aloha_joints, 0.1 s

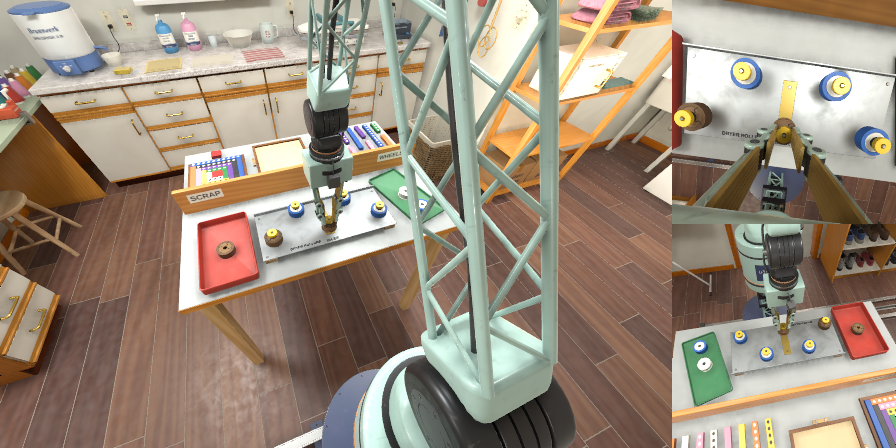R joints -2 31 130 0 19 2, 601 15 78, 0 0 -100, 0 -100 0, 30. Torso joints 143. Camera 53 184 707, 61 -22 -76, -33 -94 0
[-0.027, 0.536, 2.264, -0.003, 0.340, 0.028, 0.17, 0.143]

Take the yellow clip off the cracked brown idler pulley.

[-0.045, 0.508, 2.253, -0.003, 0.381, 0.046, 0.11, 0.143]
